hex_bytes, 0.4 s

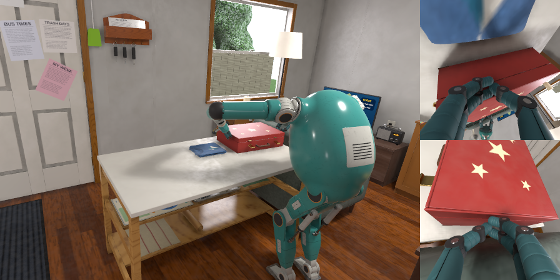R 552 588 1906, -69 73 -2, -42 -38 82, 0, tips 0 -5 145, 12 5 146, -12 3 146. L 159 588 1699, 39 74 55, -44 -38 81, 0, tips 0 7 145, 12 -2 146, -12 -1 145. Base. Camera 684, 2 34 94, 100 -6 0

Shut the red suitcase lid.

7D77E582F80F7FE804FFF80080080080080080080080080082E7D982D8077F1806FFF800800800800800800800800800800800800
